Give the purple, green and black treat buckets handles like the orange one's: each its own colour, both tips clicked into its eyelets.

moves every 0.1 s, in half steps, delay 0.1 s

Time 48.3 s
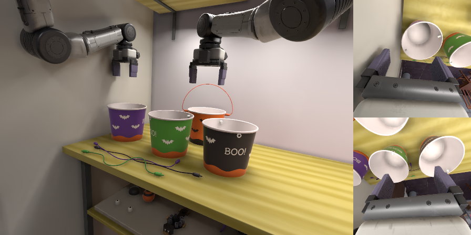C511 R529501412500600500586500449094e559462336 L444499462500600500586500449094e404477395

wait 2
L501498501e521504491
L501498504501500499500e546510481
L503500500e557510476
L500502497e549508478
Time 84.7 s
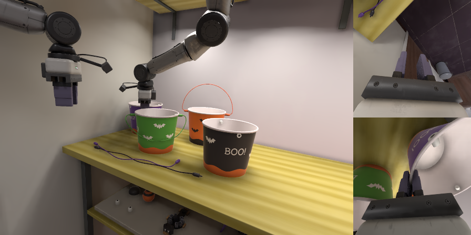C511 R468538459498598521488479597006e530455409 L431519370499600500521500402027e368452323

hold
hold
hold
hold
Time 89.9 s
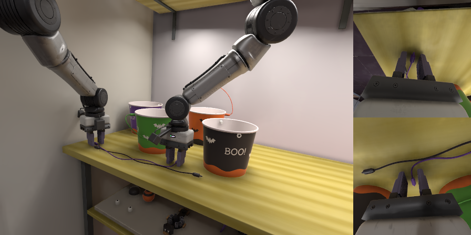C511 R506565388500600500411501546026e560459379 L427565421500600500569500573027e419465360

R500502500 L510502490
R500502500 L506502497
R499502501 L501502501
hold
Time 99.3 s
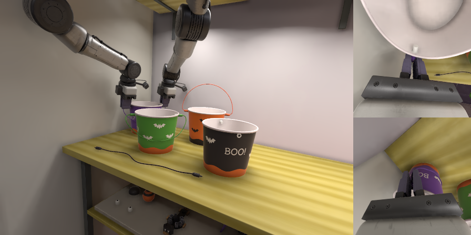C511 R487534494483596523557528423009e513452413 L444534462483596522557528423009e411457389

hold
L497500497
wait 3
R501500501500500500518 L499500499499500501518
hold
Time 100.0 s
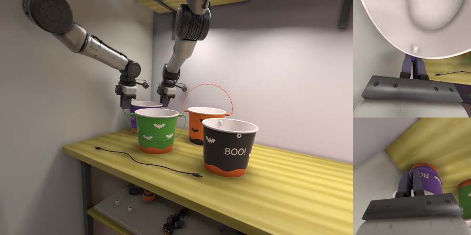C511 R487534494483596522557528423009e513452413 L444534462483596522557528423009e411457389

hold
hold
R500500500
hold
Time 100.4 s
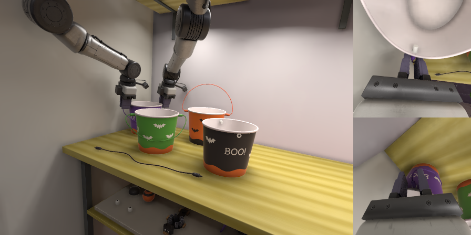C511 R487534494483596522557528423027e513452414 L444534462483596522557528423014e411457389

hold
hold
R500498500 L500498500
R500490500 L500490500
R503474497 L500474500
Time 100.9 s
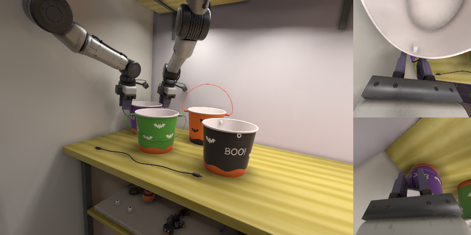C511 R487534494483596523557528423027e513452414 L444534462483596522557528423027e411457389

R507444490497496497500 L500444497
R520428472492488491500 L502426490496500496500
R547440436478468480500 L502440476486500488500
R570466400467452468500e562526452 L505464465479500484500
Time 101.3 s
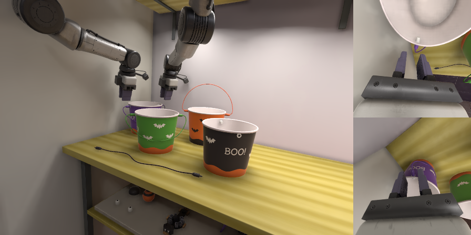C511 R490522490486597518563523426027e515456407 L444522460485597520558525422027e407458386

R582486380465448461500 L509486463476500484500
R580498376473454463500 L512496469478500485500
R573502374479462470500 L513500473483500488500
R568504371484472477500 L519502476489500491500
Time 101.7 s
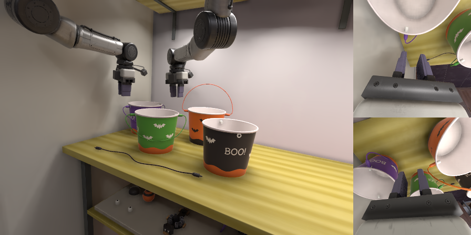C511 R504519470507600498585493447027e529462394 L446519454495600506559508420027e404459384

R562504371489484486500 L523502481493500496500
R557504368 L526500486
R550502367499498499500e563498378 L531500489499500499500
R542504365e561488378 L537502489
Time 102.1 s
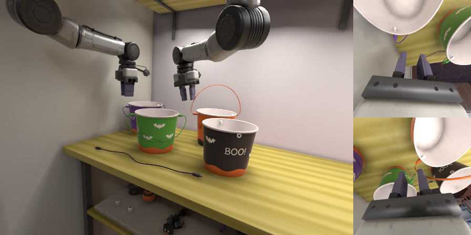C511 R518519440518598492589480460027e542465373 L451519450499600500560501420027e406459383

R535506366 L543500492
R530508369499500499500 L547500494
R522510379 L547500494
R516512396 L545500495
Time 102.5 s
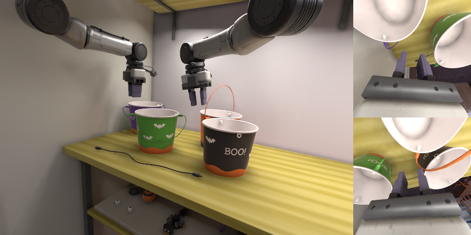C511 R525520413519598492589480460027e553461348 L460519448499600500560500420027e412459383

R509518422 L535500497
R502520451 L523500498
R499516479 L511500500
R500510494
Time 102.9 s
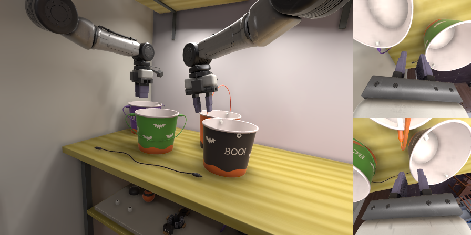C511 R527524398519598492589480460027e556456334 L466519448499600500560500420027e417459384

R501506501 L500500500
hold
hold
hold
R501508499
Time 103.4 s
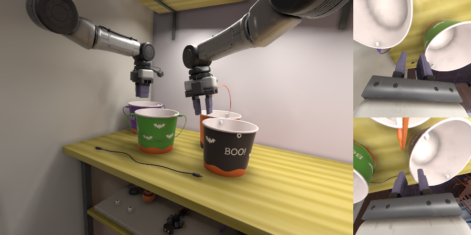C511 R527525398519598492589480460027e556456333 L467519448499600500560500420027e418459384

R501520499
R504538496
R507550496
R509548495
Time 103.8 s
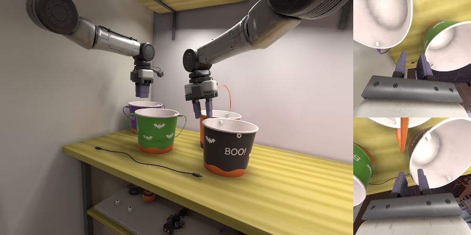C511 R527529398519598492589480460027e555456334 L467519448500600500560500420027e418459384

R507538496
R504524499
R503512500
hold
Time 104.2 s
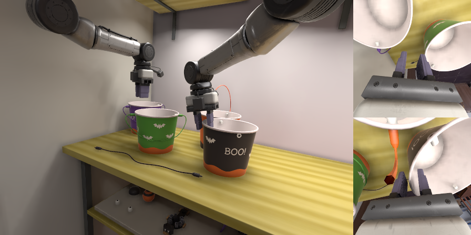C511 R529537397519598492589479460027e554457335 L467519448499600500560500420027e418459384

hold
R500500500500500500497
hold
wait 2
R500500500500500500497
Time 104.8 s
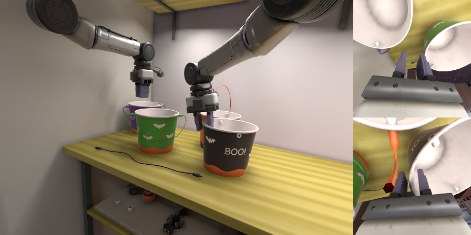C511 R529538397519598492589479460024e554457335 L467519448500600500560500420027e418459384

hold
R500500500500500500497
hold
R500500500500500500497
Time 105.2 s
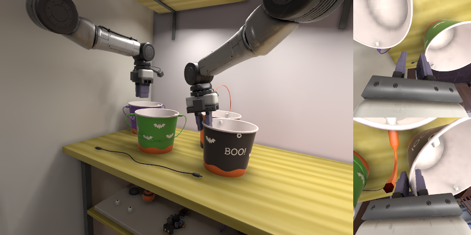C511 R529538397519598492589480460018e554457335 L467519448500600500560500420027e418459384

hold
R500500500500500500497
hold
R500500500500500500497
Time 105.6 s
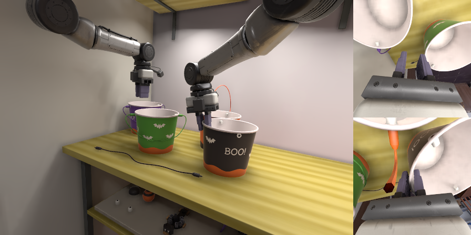C511 R529538397519598492589480460012e554457335 L467519448500600500560500420027e418459384

hold
R500500500500500500497
hold
hold
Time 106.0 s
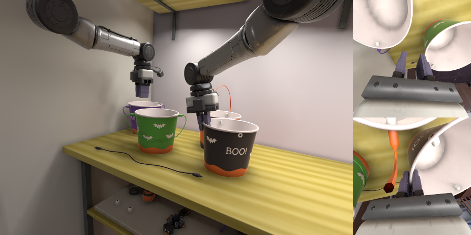C511 R529538397519598492589480460007e554457335 L467519448500600500560500420027e418459384

hold
R501494499500498500500
R502488496500492500508
R509488486500474500500e537486498
R516492476500454500500
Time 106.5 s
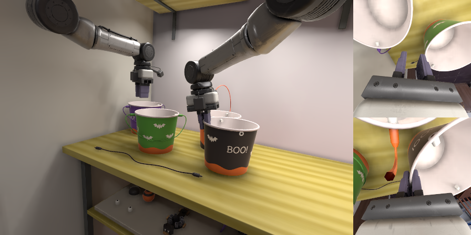C511 R529536397519598492590480462006e555457335 L467519448500600500560500420027e418459384

R523496469500442500500
R525500468500442500500
R520506475499456499500
R516512485499470499500
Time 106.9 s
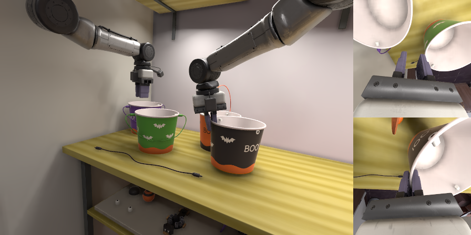C511 R534536390521598501598479502006e567451334 L467519448500600500560500420027e418459384

R507512493500484500500
R503508497
hold
hold
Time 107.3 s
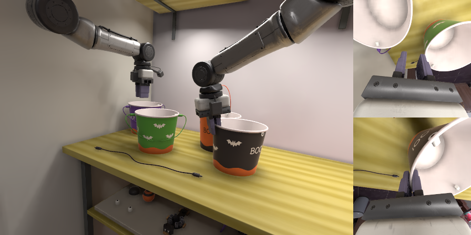C511 R535537389521598503597479512006e571449335 L467519448500600500560500420027e418459384

hold
hold
R500500500500500500520
hold
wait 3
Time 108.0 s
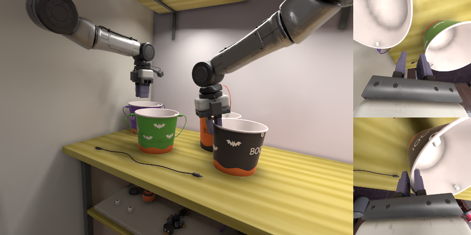C511 R535538389520598503597479511018e571449335 L467519448500600500560500420027e418459384

hold
R500496500
R500488500
R500468500
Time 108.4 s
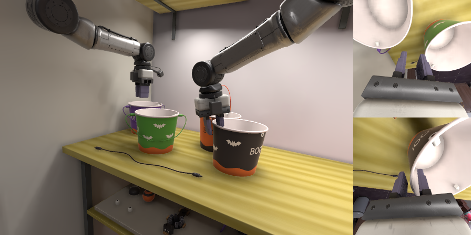C511 R535537389521598503597479511026e571449335 L467519448500600500560500420027e418459384

R500442500
R500426500500500503500
R500422500498502507500
R499440499497502517500
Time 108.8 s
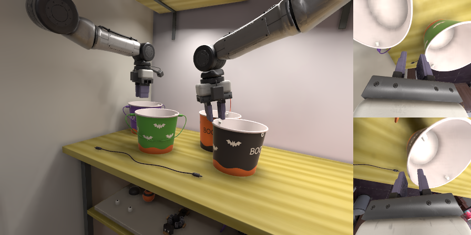C511 R535527389520598503597480511026e575446333 L467519448500600500560500420027e418459384

R497470497497504528500
R499494499497504528500
R499500499498502518500
R499500501500500508500
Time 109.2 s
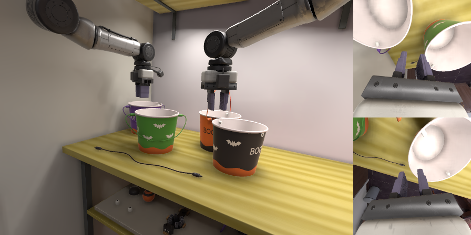C511 R535519389502600500600498509026e581441331 L467519448500600500560500420027e418459384

hold
hold
B500500499
B500500493
B500500483
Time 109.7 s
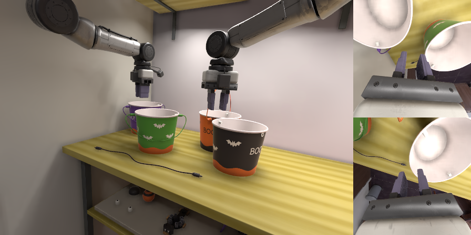C511 R535519389500600500600500509026e583440331 L467519448500600500560500420027e418459384

B499500469
B499500456
B500500445
B500500436
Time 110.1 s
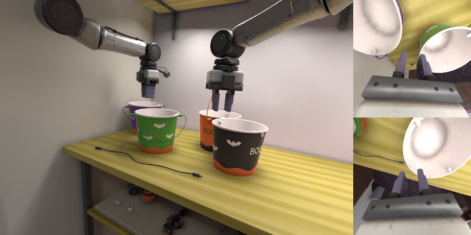C511 R537519385500600500600500503026e581440322 L473519448499600500555500416027e421459388

B500500429
B500500424
B500500421
B499500420
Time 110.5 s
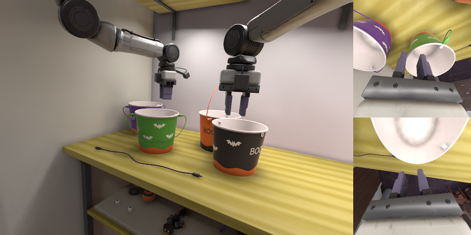C511 R544519369500600500598500481026e574440301 L495519444499600500535500406027e430459397

B499500422
R499500499 B500501425
B500501432
B500500440
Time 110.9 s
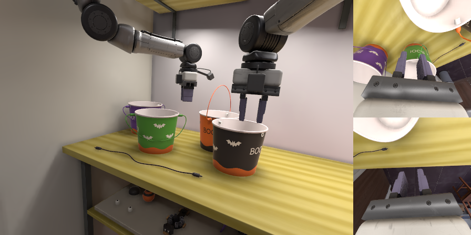C511 R547519351500600500591500460026e561440278 L516519436499600500513500401027e442459404

B500499450
B500500461
B500500473
B500500487
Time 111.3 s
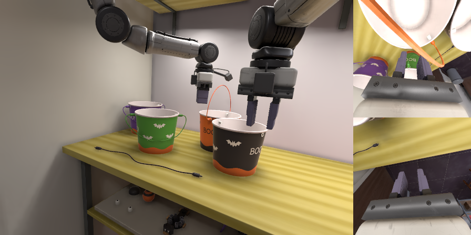C511 R547519340500600500584500446026e550440265 L530519428500600500498500400027e452459408

hold
hold
hold
hold
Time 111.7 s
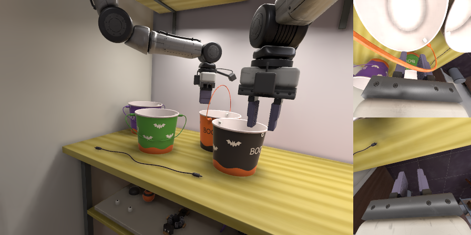C511 R547519338500600500583500444026e548440263 L531519427500600500496500400027e453459408

R497500503500496500500 L493500498500494500500
R494500508500490500500 L479500498500482500500
R484500518500474500500 L451500492500460500500
R475500529500458500500 L423500486500436500500
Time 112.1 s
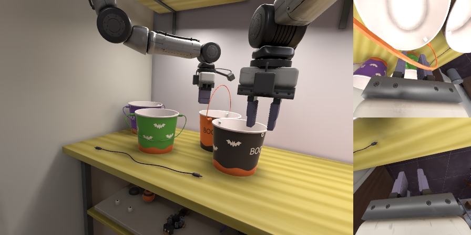C511 R546519339500600500585500447026e548440264 L529519427500600500501500400027e451460407

R467500537500446500500 L394502482500414500500
R464500543500438500500 L382502481500400500500
R462500544500434500500 L375502479500396500500
R461500546500432500500 L373500477500394500500
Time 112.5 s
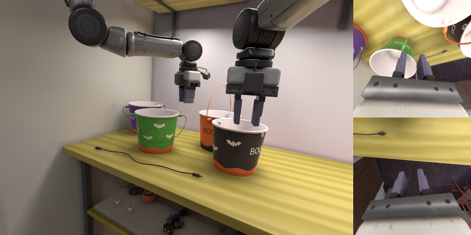C511 R541519345501600500597499475026e553444271 L513519424500600500547500412027e434465394

R461502546500434500500 L373500477500394500500
R461502546499434501500 L375502479499394501500
R461500546499434501500 L376502480499394501500
R462498547500434500500 L377500479501394501500
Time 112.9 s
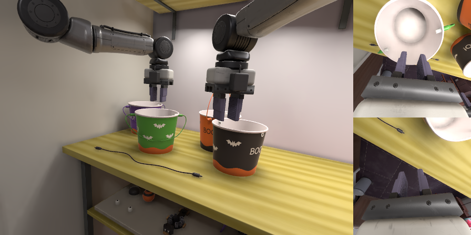C511 R532519355501600500596500529026e558449282 L484519418500600499597499477027e417465372

R464500546501434501500 L376500478501394501500
R462506544501434501500 L376506478500396500500
R462526544500438500500 L382528481500400500500
R465554542500442500500 L389556482501406501500
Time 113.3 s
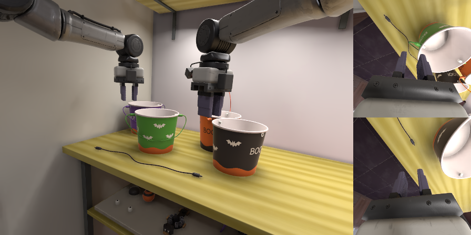C511 R524520365500600500572500570026e561454294 L458519414501600500586500551027e411458348

R472586535500452500500 L410588484501424501500e516486468
R481606524500464500500 L435608487500444500500e516502499
R487610512499480501500 L463612494500468500500e515514524
R494602506500492500500 L486604497500486500500e515520536
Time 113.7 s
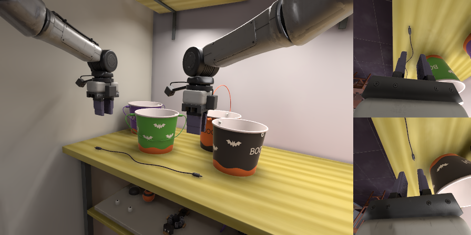C511 R518536372501600500543500590026e558459308 L438536411500600500546500589027e414455341

R501582501501498501500 L496584498500496500500e511518537
R500560500 L500560500e508514531
R500534500500500500500 L500534500
R499516499 L501516501
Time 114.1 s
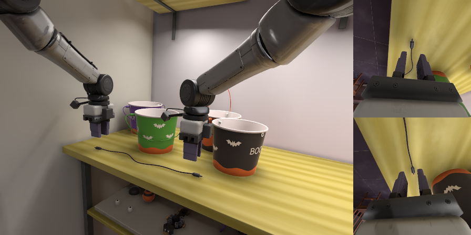C511 R517552373500600500539500592026e552462314 L436552410500600500540500592027e416458348

R500506500 L500506500
R501502499
hold
hold
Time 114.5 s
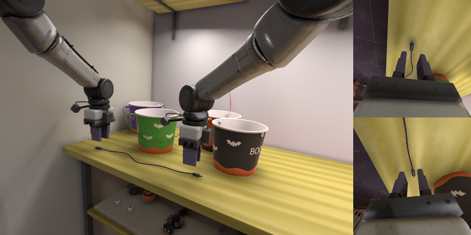C511 R517556373500600500539500592026e550462315 L436556410500600500540500592027e417459349

hold
R500508500 L501506499500496500500
R500516500 L503516497500492500500
R501530501500502500500 L506530497500484500500
R501538501500504500500 L509538497501480501500
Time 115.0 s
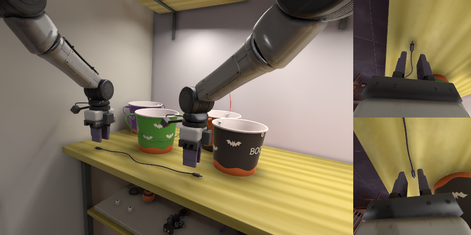C511 R517557373500600500539500592026e550463316 L437557410500600500538500593027e418459350

R500538503 L509538497501484501500
R500532500 L503532497
R500520500 L499522499
R499510499 L499510501
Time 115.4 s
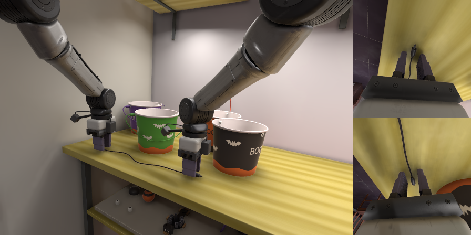C511 R517565373500600500541500591026e546464320 L438565409500600500528500596027e422461353

R500504500
L500500500
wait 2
R500492500
R500478500
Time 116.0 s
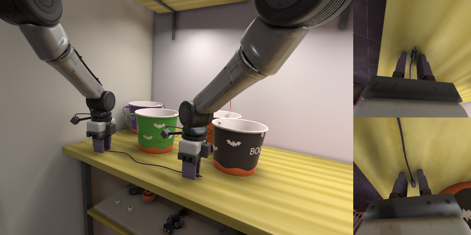C511 R517566373500600500541500591026e545464320 L438566409500600500528500596027e423461354

R500448500
R501416499
R503388500
R503372500
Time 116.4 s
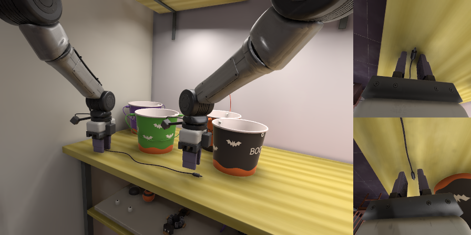C511 R517559373500600500541500591026e550462315 L438566409500600500528500596027e423461354

R507366507500494500500
R518370519503486500500
R543394542504466499500
R567426564507448499500
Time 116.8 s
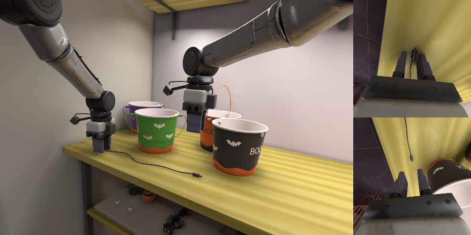C511 R519529374500600501537499593026e561458308 L438566409500600500528500596027e423461354

R586462587510432499500
R594486595511422500500
R598498600511418500500
R597500598511420503500
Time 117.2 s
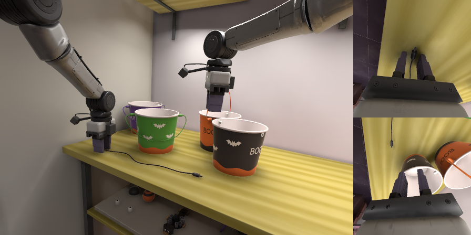C511 R535519390499600507492493599026e577451320 L438566409500600500528500596027e423461354

R594500595510420504500
R593500594511420506500
R587504588510426507500
R576508577508436506500
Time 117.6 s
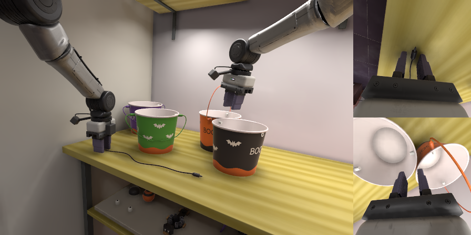C511 R554520411490599512440485579026e588441336 L438566409500600500528500596027e423461354

R555516555506450503500
R535520536503466503500
R515520516501484501500
R506512506501494501500
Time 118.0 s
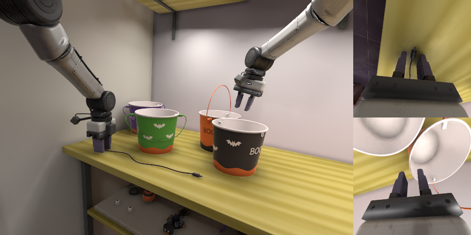C511 R567523423482598510417480551026e589437348 L438566409500600501528500596027e423461354

hold
R499502499
hold
hold
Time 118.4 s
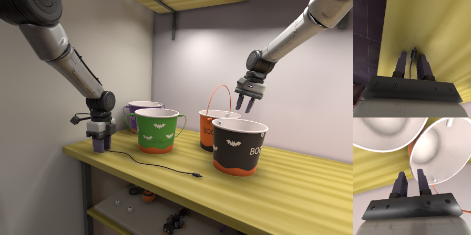C511 R568524424481598511415479549026e588438349 L438566409500600500528500596027e423461354

R500500500
hold
R500502500
R499510501
R496520501
R491538503
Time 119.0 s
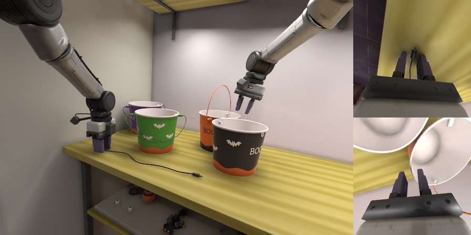C511 R567526424482598510415479549026e588438350 L438566409500600500528500596027e423461354

R490550504500500497500
R490550504
R493540504
R497526503
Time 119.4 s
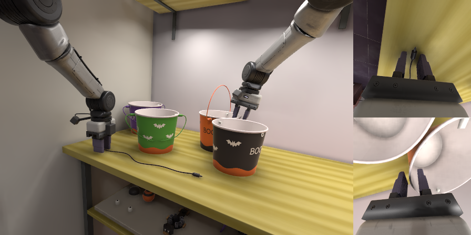C511 R565535425483598510415480549026e582442353 L438566409500600500528500596027e423461354

R499514501
hold
R500500500
R499500501500500500497
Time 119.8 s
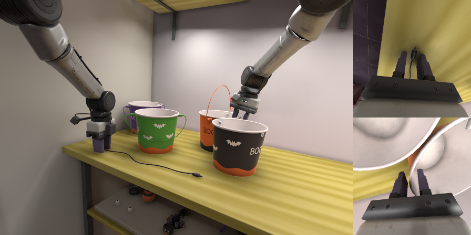C511 R565538425483598510415480549026e579443355 L438566409500600500528500596027e423461354

hold
R500500500
hold
R500498500500500500497
